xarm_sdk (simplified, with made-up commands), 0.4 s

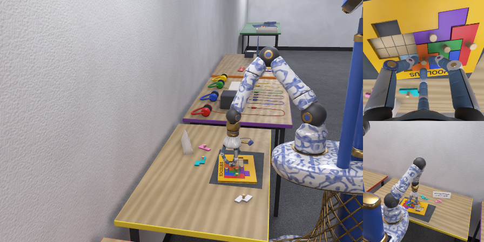R 424 -23 45, 1 0 -100, 51 86 1, 24, tips 0 -20 147, 17 10 147, -17 10 146. Base. Camera 269 1596 899, 23 -90 -36, -97 -24 -3
arm.set_servo_cartesian([423.7, -23.2, 44.6, 179.6, 0.4, 149.1])
arm.set_gripper_position(142)
arm.move_thumb(0.0, -19.8, 146.6)
arm.move_index(17.0, 9.9, 146.6)
arm.move_middle(-17.4, 10.0, 146.2)
base.move(0.0, 0.0, 0.0)

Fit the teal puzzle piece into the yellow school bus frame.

arm.set_servo_cartesian([484.0, -47.4, 69.5, 179.7, 0.5, 170.1])
arm.set_gripper_position(144)
arm.move_thumb(0.0, -19.5, 146.2)
arm.move_index(17.0, 9.8, 146.7)
arm.move_middle(-17.5, 10.1, 146.1)
base.move(0.0, 0.1, 0.0)
